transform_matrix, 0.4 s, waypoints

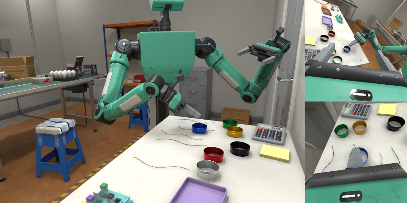R 588 10 71, 25 78 -58, 95 -30 0, 0. L 503 286 283, 36 -90 -23, -86 -42 30, 110. Camera 1343 -284 338, -96 15 -25, 16 99 -3
right matrix: 0.172 0.953 0.250 0.588 0.552 -0.303 0.777 0.010 0.816 0.005 -0.578 0.071; gripper: 0.000
left matrix: 0.367 -0.858 0.359 0.503 -0.093 -0.417 -0.904 0.286 0.925 0.299 -0.233 0.283; gripper: 0.110

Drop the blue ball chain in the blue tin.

right matrix: 0.171 0.953 0.251 0.589 0.552 -0.304 0.776 0.010 0.816 0.006 -0.578 0.046
left matrix: 0.367 -0.858 0.359 0.503 -0.093 -0.418 -0.904 0.286 0.926 0.298 -0.233 0.283
